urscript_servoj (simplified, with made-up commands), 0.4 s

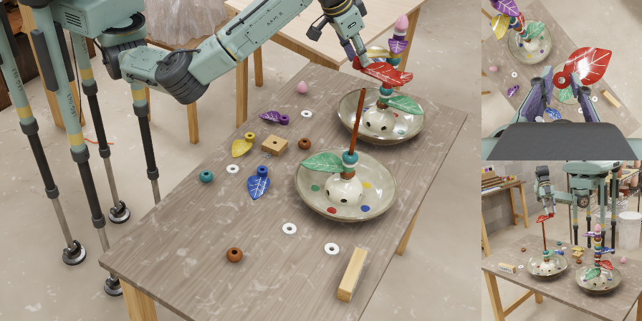R joints 28 106 -56 71 97 -97 0, 830 157 410, 31 39 -87, 77 -64 -1, 31. Torso joints 593. Base. Camera 1155 -851 998, -40 63 -67, 84 55 0
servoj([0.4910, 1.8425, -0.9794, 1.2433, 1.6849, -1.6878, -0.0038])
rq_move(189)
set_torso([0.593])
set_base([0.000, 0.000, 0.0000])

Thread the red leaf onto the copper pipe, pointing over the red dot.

servoj([0.5075, 1.8533, -0.9946, 1.1600, 1.6213, -1.6794, 0.0209])
rq_move(209)
set_base([0.000, 0.000, -0.0001])
